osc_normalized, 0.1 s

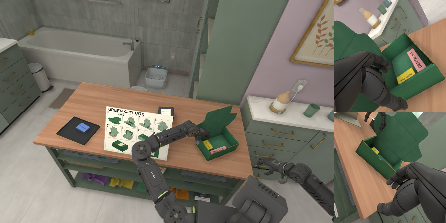R 428 -235 173, 11 8 -99, 80 58 14, 40, tips 13 13 104, 18 66 106, 3 66 105, -10 66 102, -23 68 92. L 573 102 145, 10 -11 -99, -64 75 -15, 67, tips 13 1 105, 18 -79 105, 4 -79 105, -11 -79 102, -23 -80 90. Base. Camera -179 261 1074, 71 8 -70, 18 -98 8

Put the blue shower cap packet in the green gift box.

[0.000, 0.000, 0.000, 0.000, 0.000, 0.000, 0.00, 0.000, 0.000, 0.000, 0.000, 0.000, 0.000, 0.000, 0.000, 0.000, 0.000, 0.000, 0.000, 0.000, 0.000, 0.000, -0.094, 0.107, 0.021, 0.003, -0.005, 0.048, -0.69, 0.000, 0.000, 0.000, 0.000, 0.000, 0.000, 0.000, 0.000, 0.000, 0.000, 0.000, 0.000, 0.000, 0.000, 0.000, 0.000, 0.000, 0.000]
